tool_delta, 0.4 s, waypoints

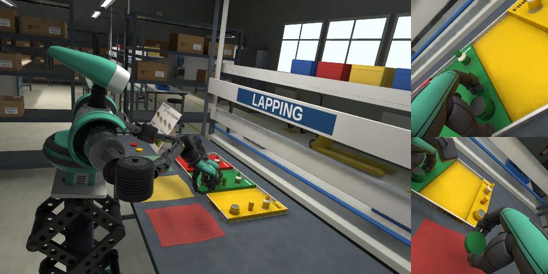R 46 502 1018, 0 100 1, 94 -1 35, 37, tips 15 19 124, 24 72 126, 5 71 126, -10 43 56, -22 42 51. L 90 591 1272, -1 100 0, -91 -1 -41, 64, tips 15 -7 124, 24 -86 125, 6 -86 125, -10 -40 66, -22 -39 59. Base. Camera 1491, 3 27 96, 99 -11 0

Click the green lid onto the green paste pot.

R500500500500500500486t501515497i499492499m500493498r500499500l500500500 L495501446500500500499t500500500i500500500m500500500r500500500l500500500 B500500500
